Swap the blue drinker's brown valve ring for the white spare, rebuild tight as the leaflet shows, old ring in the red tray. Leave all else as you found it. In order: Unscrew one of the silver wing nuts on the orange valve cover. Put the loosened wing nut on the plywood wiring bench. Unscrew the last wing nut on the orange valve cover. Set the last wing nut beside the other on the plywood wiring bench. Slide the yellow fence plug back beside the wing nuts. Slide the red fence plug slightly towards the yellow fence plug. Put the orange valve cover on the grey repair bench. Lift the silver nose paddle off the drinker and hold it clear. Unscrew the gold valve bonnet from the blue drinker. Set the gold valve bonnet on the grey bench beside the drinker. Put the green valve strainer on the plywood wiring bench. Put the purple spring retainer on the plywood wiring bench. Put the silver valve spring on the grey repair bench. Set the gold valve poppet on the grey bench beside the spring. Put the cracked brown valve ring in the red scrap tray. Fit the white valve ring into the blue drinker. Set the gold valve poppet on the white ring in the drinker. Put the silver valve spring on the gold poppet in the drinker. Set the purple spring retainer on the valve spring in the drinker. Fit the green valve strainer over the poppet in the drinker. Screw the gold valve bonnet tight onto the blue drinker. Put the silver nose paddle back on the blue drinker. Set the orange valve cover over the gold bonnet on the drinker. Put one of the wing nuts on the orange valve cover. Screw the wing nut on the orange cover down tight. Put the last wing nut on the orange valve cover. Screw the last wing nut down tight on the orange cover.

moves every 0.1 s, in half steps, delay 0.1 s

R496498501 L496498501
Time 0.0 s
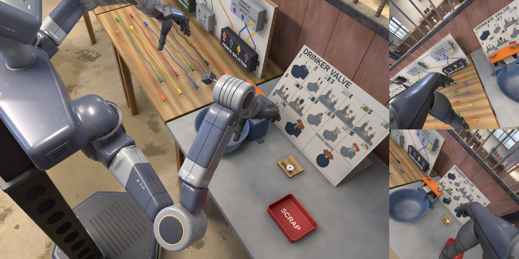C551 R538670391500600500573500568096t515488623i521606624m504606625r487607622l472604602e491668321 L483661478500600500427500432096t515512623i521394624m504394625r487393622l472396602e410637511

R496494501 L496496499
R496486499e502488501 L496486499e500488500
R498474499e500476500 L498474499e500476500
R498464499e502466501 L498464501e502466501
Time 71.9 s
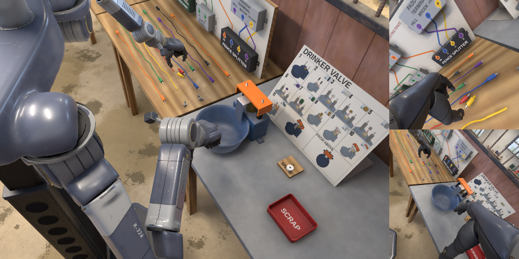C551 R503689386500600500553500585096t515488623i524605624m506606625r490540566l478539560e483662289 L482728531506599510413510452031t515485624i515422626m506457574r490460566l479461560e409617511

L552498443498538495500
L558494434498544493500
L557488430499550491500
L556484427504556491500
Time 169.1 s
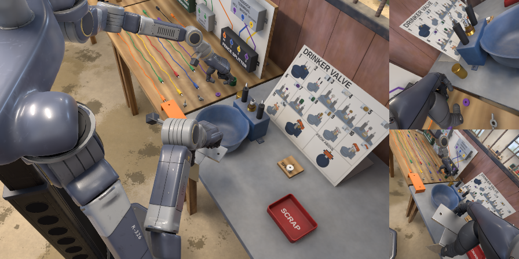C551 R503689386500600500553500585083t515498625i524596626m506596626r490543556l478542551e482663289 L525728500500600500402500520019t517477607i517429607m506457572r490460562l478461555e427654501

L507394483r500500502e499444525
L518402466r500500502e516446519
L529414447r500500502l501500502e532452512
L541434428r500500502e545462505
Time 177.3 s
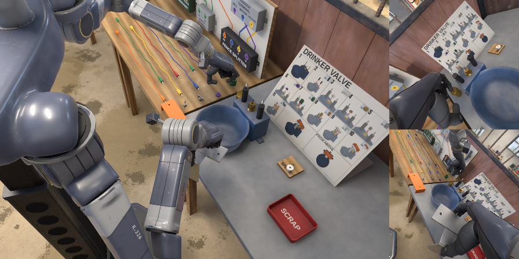C551 R503689386500600500553500585083t515498625i524596626m506596626r490543556l478542551e482663289 L526698464500600500401500488018t517476607i517430608m506457574r490460566l479460559e434637507

L598492463501536498500
L594500463500534500500
L571530472500526500500e566510462
L545560483499518497500e543526467
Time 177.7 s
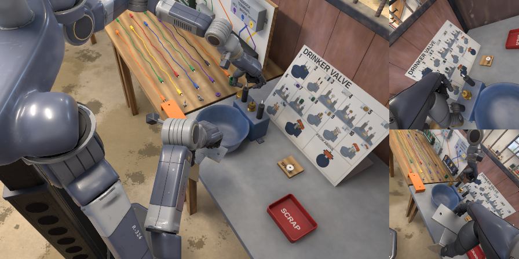C551 R503689385500600500553500585083t515498625i524596626m506596626r490543556l478542551e482663289 L548698456499600500401499515018t517476607i517430608m506457574r490460566l479461560e453634501

L519570495
L502564501501502498500
L495548502
L494532500
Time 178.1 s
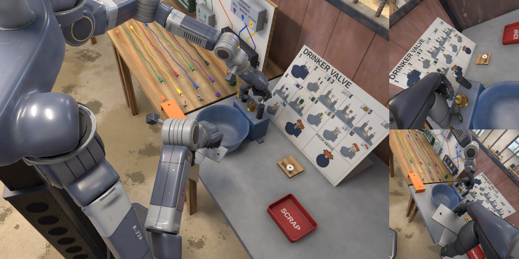C551 R503689385500600500553500585083t515498625i524596626m506596626r490543556l478542551e482664289 L552711455500600500402500521018t517476607i517430608m506457574r490460566l479461560e459640495

L496522499
L496518499
hold
hold
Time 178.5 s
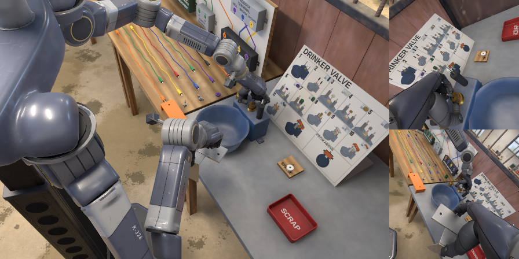C551 R503689385500600500553500585083t515498625i524596626m506596626r490543556l478542551e482664289 L552716455500600500402500520018t517476607i517430608m506457574r490460566l479461560e458643494

L498498499
hold
Lt501496500i500504500
Lt501495500i501505500
hold
Li500505500
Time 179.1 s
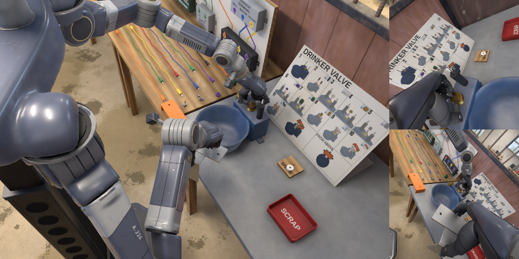C551 R503689385500600500553500585083t515498625i524596626m506596626r490543556l478542551e482664289 L552716455500600500402500520013t517473607i517433608m506457574r490460566l479461560e459643494

Li500505500
Lt500499499i500505500
Lt500498500i500499500
Lt500496500i500499500
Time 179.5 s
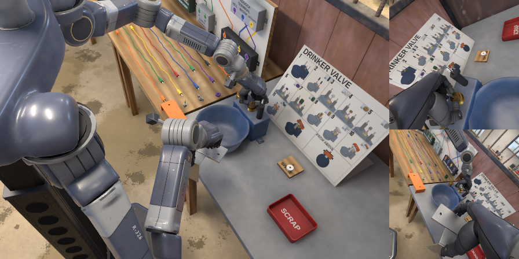C551 R503689385500600500553500585083t515498625i524596626m506596626r490543556l478542551e482664289 L552716455500600500402500520009t517471607i518437608m506457574r490460566l479461560e459643494

Lt500501500i500502499
Lt500499499i501505499m500500499r500500499l500500499
Lt500497498i501508497m500500497r500500497l501500497
Lt500495498
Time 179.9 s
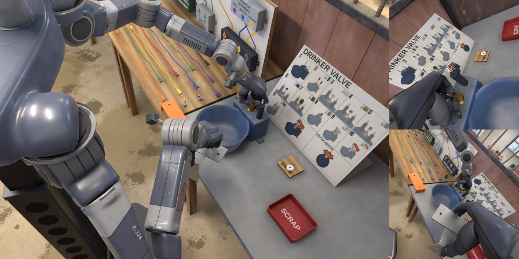C551 R503689385500600500553500585083t515498625i524596626m506596626r490543556l478542551e482664289 L552716455500600500402500520008t517470606i518437608m506457574r490460566l479461560e459643494

Lt501495498m500500497r500500497l501499497
L496486500t501494498i501507498m500500497r500500497l501500497
L496472500m500500497e502482505
L497466501i501507497m500500497r500500497l500500498
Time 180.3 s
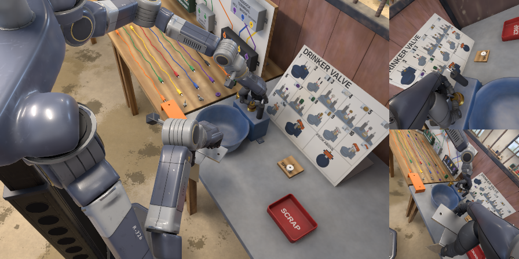C551 R503689385500600500553500585083t515498625i524596626m506596626r490543556l478542551e482664289 L552715455500600500402500520006t517469606i518438608m507457570r490460562l479461556e458643494

L496466499m500500497r500500497l500500498
L496466499
L497462501m500500497r500499498l500499498
L494448504
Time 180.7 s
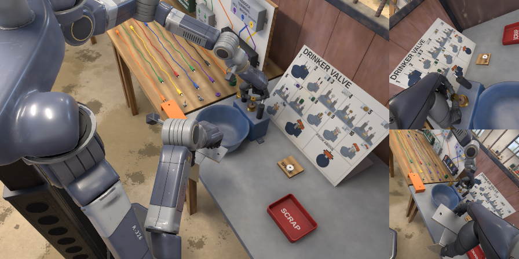C551 R503689385500600500553500585083t515498625i524596626m506596626r490543556l478542551e482663289 L552708455500600500402500520006t518469607i518439608m507457566r491460559l479461553e458639496

L486438509e492468516
L461456528500496500500m500499498r499499499l500499499e465472529
L433480551500490500500e435486539
L420496563500488500500e416496540
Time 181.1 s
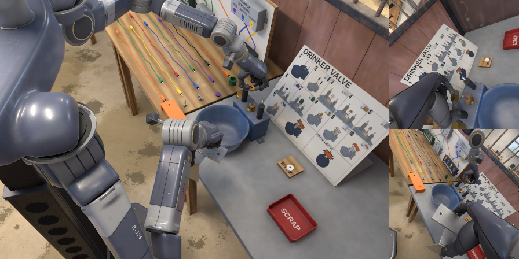C551 R503689385500600500553500585083t515498625i524596626m506596626r490543556l478542551e482663289 L548698458500600500402500519006t518469607i518439608m507456564r490459557l479460552e454633500

L416506566499490502500m500499499r500499499l500499499e412504532
L420524561499490502500e416512523
L427544555500488500500e421518514
L445566543500492500500
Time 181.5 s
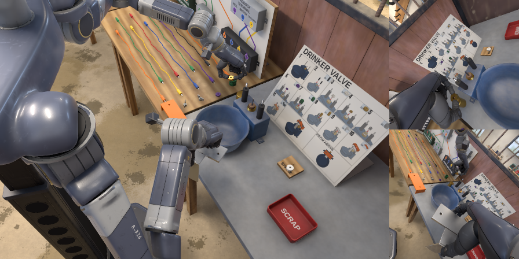C551 R503689386500600500553500585083t515498625i524596626m506596626r490543556l478542551e482664289 L530700472500600500401500511007t518469607i518439608m507455562r490458556l478458551e434634508

L461586530
L476598517
L488602508e501552481
L495600502500498500500e511548478
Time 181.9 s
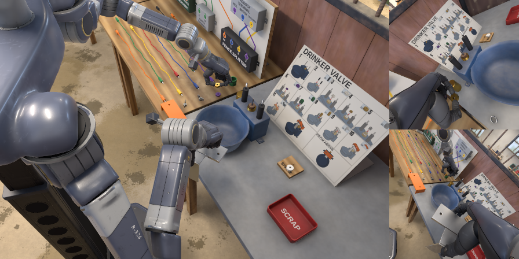C551 R503689386500600500553500585083t515498625i524596626m506596626r490543556l478542551e482664289 L521718479500600500400500507007t518469607i518439608m507455562r490458556l478458551e424643506

L496594499e516546476
L497580497
L498562499
L498540499
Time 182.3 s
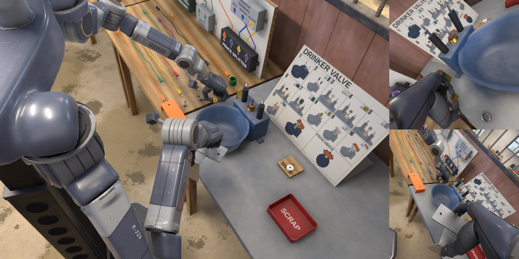C551 R503689386500600500553500585083t515498625i524596626m506596626r490543556l478542551e482663289 L521739480500600500400500506007t518469607i518439608m507455562r490458556l478458551e427653502

L498526499
L498520499
L499514497
L498508499
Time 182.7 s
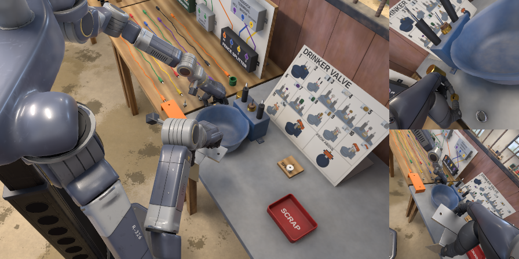C551 R503689386500600500553500585083t515498625i524596626m506596626r490543556l478542551e482663289 L521746480500600500400500506007t518469607i518439608m507455562r490458556l478458551e429657499

hold
hold
hold
L498500499t500497499i501504499
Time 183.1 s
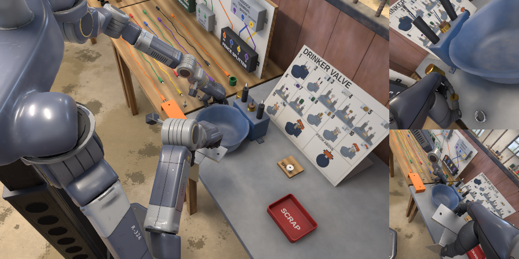C551 R503689385500600500553500585083t515498625i524596626m506596626r490543556l478542551e482663289 L521747480500600500400500506007t518469606i518439608m507455562r490458556l478458551e429657499

Lt500500501i500501500
L498498499t500502500i500498500
L498496499t500504501i500497500
L498484499t500504500i500496500
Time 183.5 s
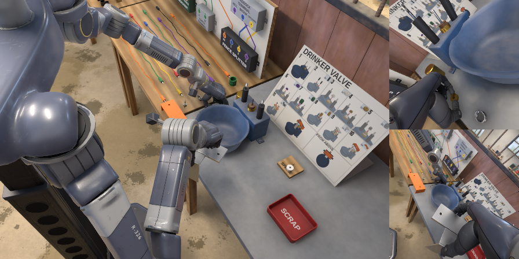C551 R503689386500600500553500585083t515498625i524596626m506596626r490543556l478542551e482663289 L521747480500600500400500506008t518469607i518438609m507455562r490458556l478458551e429657499

L498466499t499507500i499492499m500501503r500501502l500501501
L498448499t499506500i499493499m500501506r500503503l501502505
L496432499m500500507r500501506l500501504
L499414497t500501500m500500506r500501504l501502504e491456524
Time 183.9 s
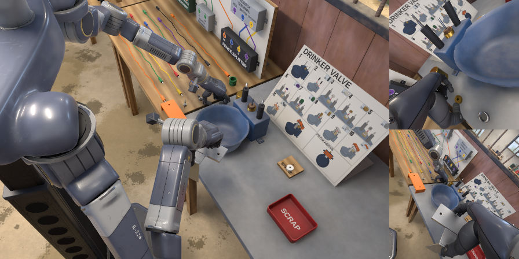C551 R503689386500600500553500585083t515498625i524596626m506596626r490543556l478542551e482663289 L521741480500600500400500506018t517476607i517430608m507456565r490459558l478459552e427655501

L499404497m500500506r500500503l500501504e496446526
L501398496r500500502l501501504e497444525
L507398492m500501503r500500502l500500503e505444521
L518402481500502500500r500500502
